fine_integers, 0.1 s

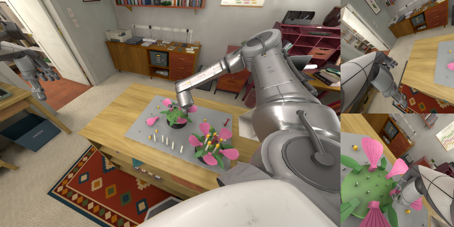R 586 -363 118, -6 -15 -99, 85 -53 3, 2, tips 16 37 133, 18 62 135, 7 49 68, -11 46 60. L 587 192 483, 0 0 -100, -100 0 0, 104, tips 9 10 133, 25 -112 135, 6 -113 135, -11 -113 131. Base. Head -25 47. Camera 129 -34 694, 62 -29 -73, -42 -91 0
58623,-36287,11761,26547,14622,-1861,203,1643,3724,13337,1820,6228,13527,686,4867,6792,-1068,4621,6009,58748,19233,48264,22209,-22207,-35,10370,877,989,13310,2490,-11248,13484,649,-11254,13532,-1137,-11325,13128,0,0,0,-4322,8181

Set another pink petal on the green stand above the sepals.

58619,-36286,11774,26544,14620,-1855,0,2058,6504,12211,2258,3459,12153,682,4814,6824,-1066,4595,6036,58741,19212,48279,22214,-22214,-39,10370,877,989,13310,2492,-11248,13484,649,-11253,13532,-1139,-11325,13128,2,0,2,-4332,8181
